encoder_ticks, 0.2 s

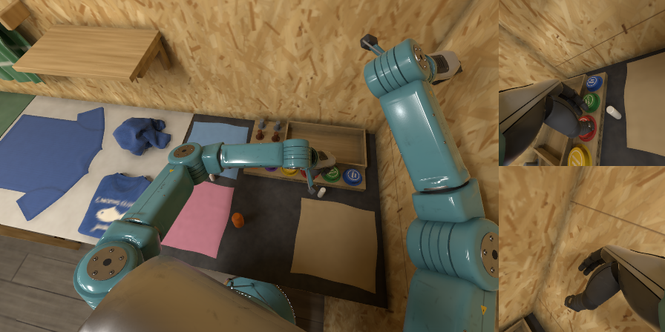R joints 105 -2 -60 53 15 -98 87, 715 -92 403, 49 -1 -87, 59 -73 34, 58, tips 15 10 124, 21 83 126, 4 83 126. L joints 75 21 -70 94 46 -72 38, 562 16 108, 0 0 -100, -87 50 0, 23, tips 15 -27 125, 22 -65 125, 4 -66 125. Torso joints 270. Base. Camera 189 11 781, 38 28 -88, 50 -86 -6
3241,2028,1363,2649,2219,932,3040,58,15,10,124,21,83,126,4,83,126,2905,2289,1246,3118,2571,1233,2486,23,15,-27,125,22,-65,125,4,-66,125,270,0,0,2048

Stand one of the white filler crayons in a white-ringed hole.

3241,2028,1363,2649,2219,932,3040,58,15,10,124,21,83,126,4,83,126,2895,2247,1232,3113,2542,1226,2510,23,15,-27,125,22,-65,125,4,-66,125,270,0,0,2048
